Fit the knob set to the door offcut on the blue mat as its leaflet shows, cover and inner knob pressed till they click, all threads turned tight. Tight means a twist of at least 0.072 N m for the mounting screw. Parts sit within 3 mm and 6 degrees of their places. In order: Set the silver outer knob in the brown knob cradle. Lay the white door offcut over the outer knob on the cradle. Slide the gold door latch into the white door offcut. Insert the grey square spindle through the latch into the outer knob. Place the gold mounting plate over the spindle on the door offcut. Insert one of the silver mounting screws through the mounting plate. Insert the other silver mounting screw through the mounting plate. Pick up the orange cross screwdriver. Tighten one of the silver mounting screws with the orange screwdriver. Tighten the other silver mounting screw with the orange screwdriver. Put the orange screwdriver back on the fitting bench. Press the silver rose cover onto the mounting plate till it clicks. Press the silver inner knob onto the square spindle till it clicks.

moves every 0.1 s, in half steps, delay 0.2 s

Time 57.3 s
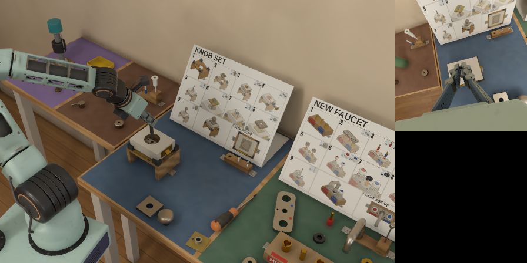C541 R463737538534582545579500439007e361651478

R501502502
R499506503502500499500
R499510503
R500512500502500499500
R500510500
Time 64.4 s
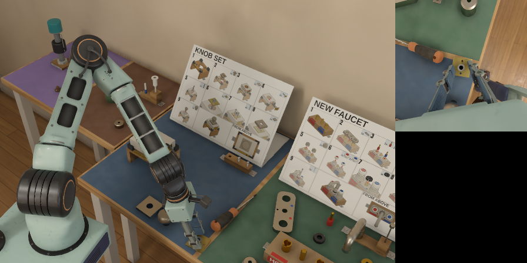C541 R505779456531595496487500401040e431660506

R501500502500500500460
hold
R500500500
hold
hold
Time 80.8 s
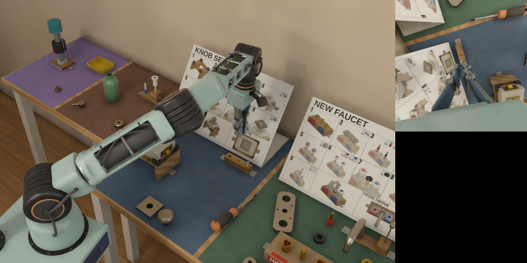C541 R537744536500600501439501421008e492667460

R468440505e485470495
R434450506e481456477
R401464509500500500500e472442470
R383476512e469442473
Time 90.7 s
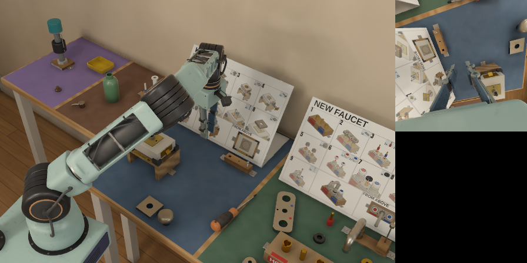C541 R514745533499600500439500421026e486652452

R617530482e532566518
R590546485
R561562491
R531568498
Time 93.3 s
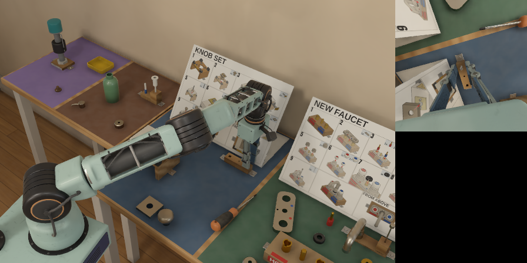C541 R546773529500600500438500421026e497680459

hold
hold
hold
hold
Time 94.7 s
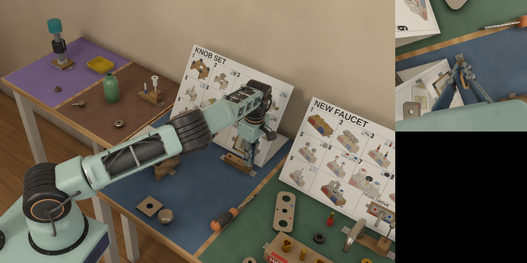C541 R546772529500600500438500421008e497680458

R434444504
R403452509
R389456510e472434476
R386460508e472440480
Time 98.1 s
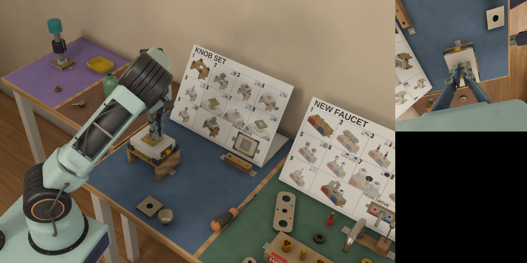C541 R469749535500600501438501421008e474641455

R500510500
R500510500
R500510500
R501510502
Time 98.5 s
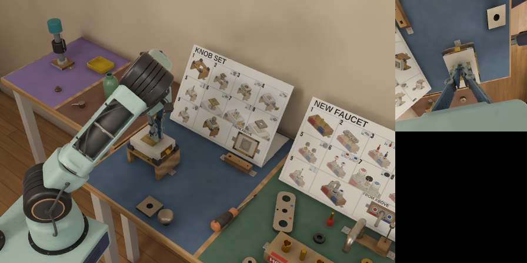C541 R469752535500600501438501421008e475642456

R501510502
R500508500
R500500500
hold
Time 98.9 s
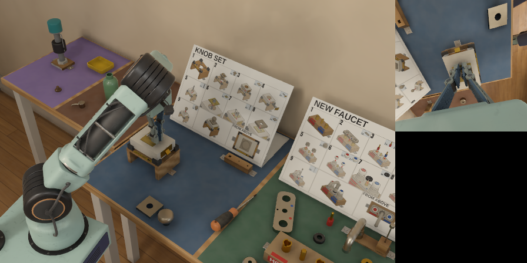C541 R469754535500600500438501421008e475643457

hold
hold
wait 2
R500500500500500500512
hold
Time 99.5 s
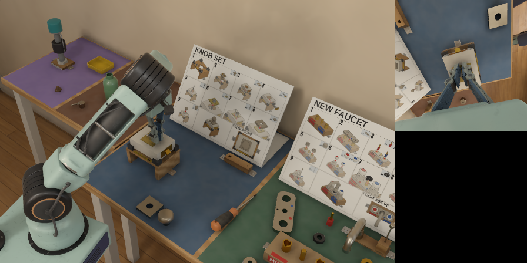C541 R469754535500600501438501421008e475642457

hold
hold
hold
hold
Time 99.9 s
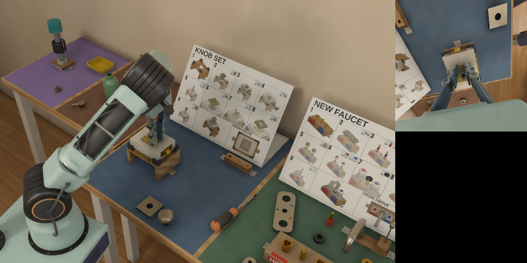C541 R469754535500600501438501421020e475642457

R502472499
R508446497502498499500
R526456491518490490500
R549484483534478482500
R563498475544472476500
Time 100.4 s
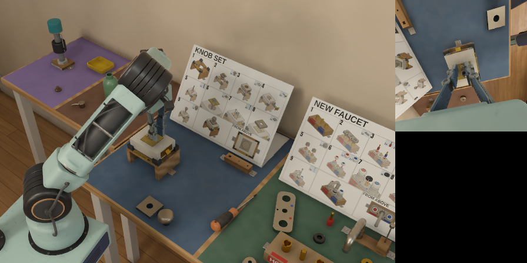C541 R470748535501600501439502421020e474640454

R567504474548470474500e472466402
R561506474546470475500
R558508477543472476500
R539512480533476484500e441464514
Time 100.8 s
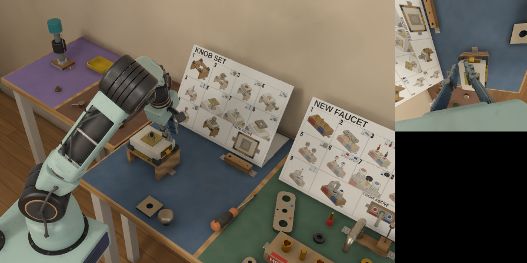C541 R483746530514593533457536417020e468631435

R524506483524484489500e438466545
R526496489521490488500e456478543
R524496489519490489500e487496524
R526500489518490490500e511506507
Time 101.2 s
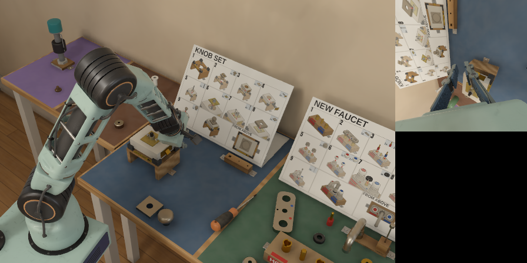C541 R492748526517579558478561424020e457624434

R527504486519488489500e531516493
R538506476533480484500e565536475
R548508462540474475530e591558457
R548512449531474468500
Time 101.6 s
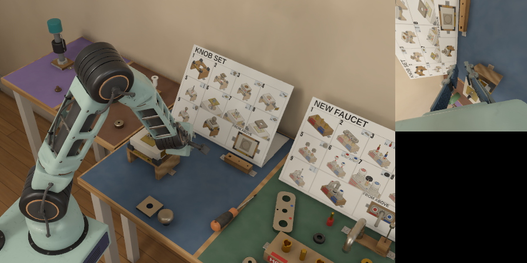C541 R498748523518568571490573432020e459625436

R541516443513478464500
R537520436488484455500
R534524429473490448500
R528526422466494446500
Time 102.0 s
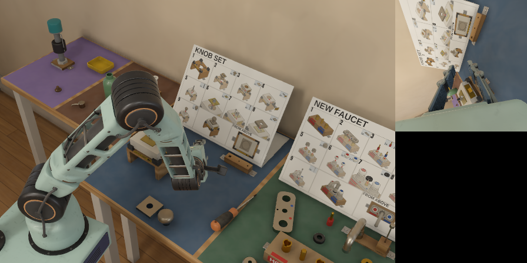C541 R508751513515549586519584449046e474635428

R524528417464496447500
R519530415465496449500
R518530413465494449500
R516528418466494451500
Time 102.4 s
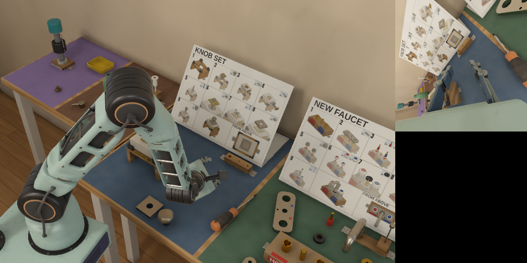C541 R514756496532558575552556435050e470632428

R513526428467496454500e517516530
R509532442475498464500e530530579
R508536457482498474500e538550620
R507530472488498483500e531552610
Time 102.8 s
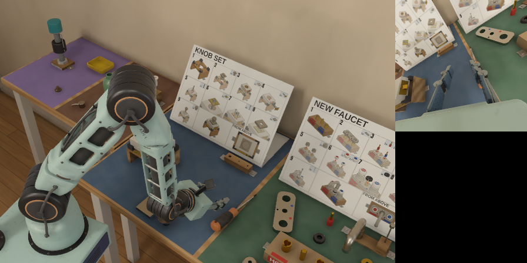C541 R518762477551559562569516429050e471633432

R505514485e515530560
Re502508518
hold
hold
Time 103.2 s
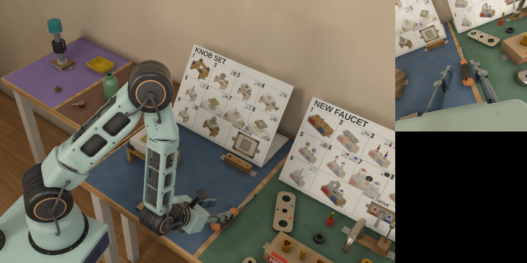C541 R519768470558558558571500430050e478642451

hold
R501518496
R504538492e535550521
R506550494e542564534
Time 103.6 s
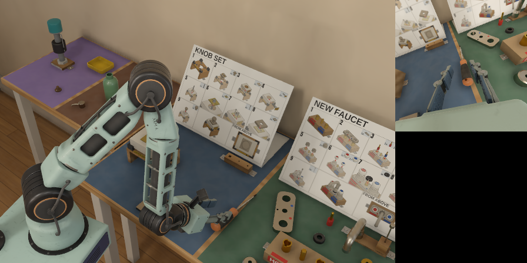C541 R519768470558558558571500429050e477642452

R503548497e537564532
R499538498e527550522
R499524498e515532514
R500512500e505516509
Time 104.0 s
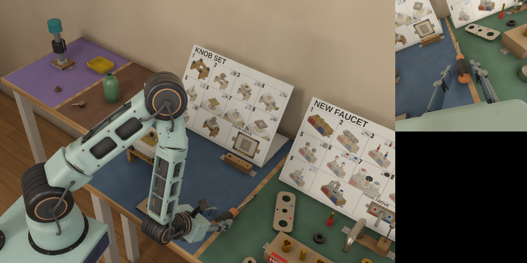C541 R520778469557558558571500430050e485654457

hold
hold
R500500500500500500460
R500500500500500500460
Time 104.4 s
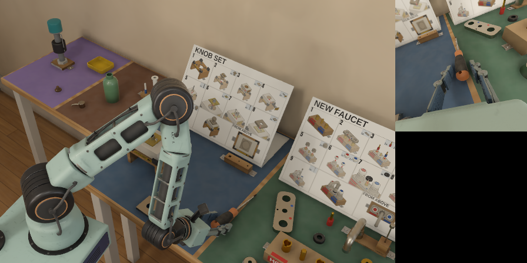C541 R520781469558558558571500430050e487659459

R500500500500500500460
R500500500500500500460
hold
hold
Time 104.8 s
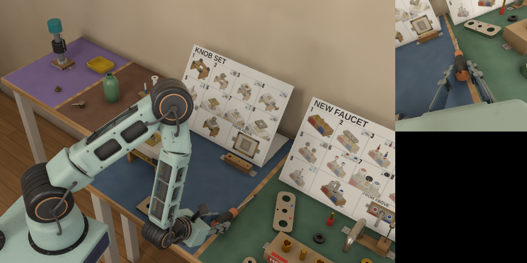C541 R520781469558558558571500429033e487659459

hold
hold
R493464505486498514500e429426538
R483428512472498529500e347360560
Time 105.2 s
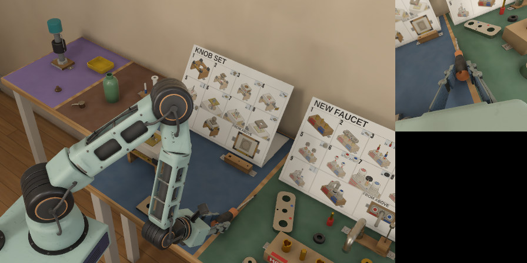C541 R520781469558558558571500429032e487659459

R468414522465500534500e307348541
R459422523467500533500e320380500
R461440520473500526500e365414465
R466456516480500520500e412442449
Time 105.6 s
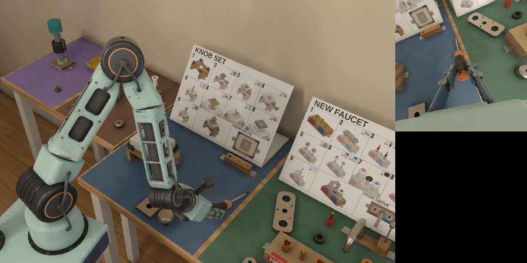C541 R515767473543578545572501430032e461636467

R469464515483500517500
R470466517483500517500e444474473
R468466522483500517500e442486499
R464468523481500517500e443494518
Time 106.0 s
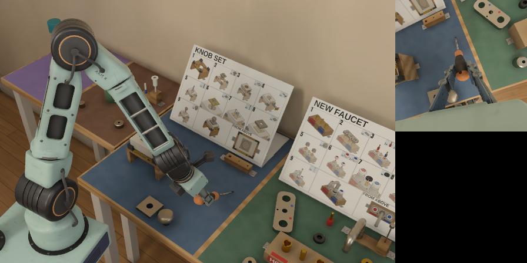C541 R507757476530590531571501430032e439622458

R459468523481500517500e445502530
R449464531476500523500e441512550
R438460541470500530500e441524568
R433460549465500534500e452536581
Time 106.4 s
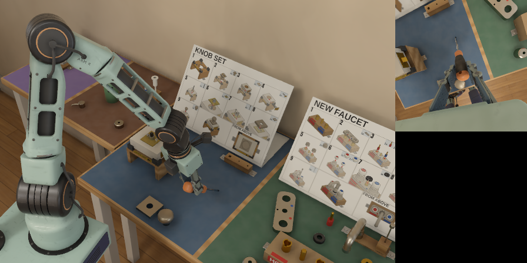C541 R499750482517597518571500430032e426620460

R434464553463500534500e472546584
R442472557466500535500e497556586
R451480560467502537500e519566589
R464488561465502538500
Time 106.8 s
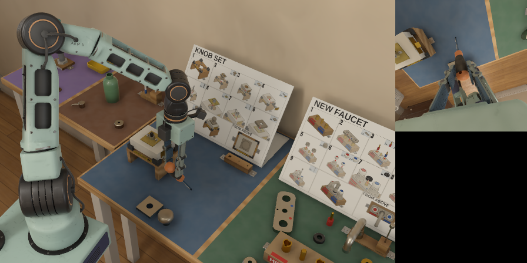C541 R484741492494599492571499430032e416627476

R478496563465500538500
R499510562467500539500
R516518558468502537500
R515518537479502524500
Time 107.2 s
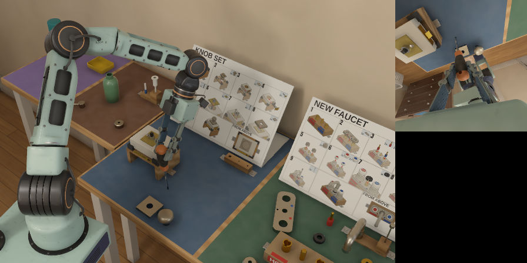C541 R478739506468588465572498430032e422644496

hold
hold
R500498500503500501500
hold
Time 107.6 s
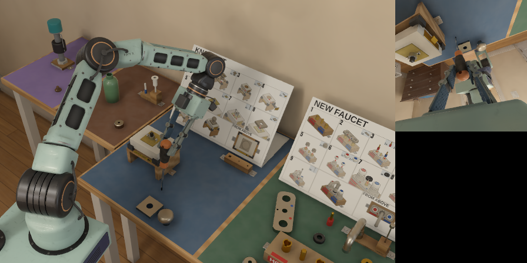C541 R480742512456577454571499430032e437661505

hold
hold
R500506500
R500514500
R500516500
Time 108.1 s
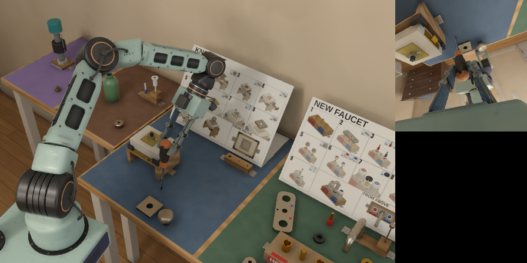C541 R480742512456578455571500430032e437660505

R500516500
R497512499507500491500
R495510498517500481500
R494508496522500477500
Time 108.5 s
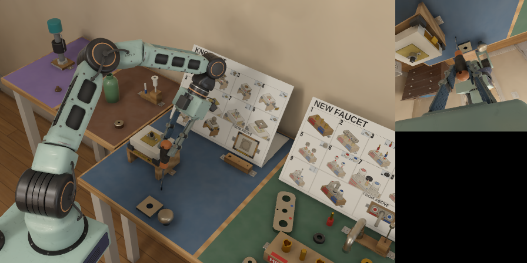C541 R480743512455577455571500430032e438661506

R495508498522500477500
R496510499520500478500
R495510498520500478500
R495512498522500479500
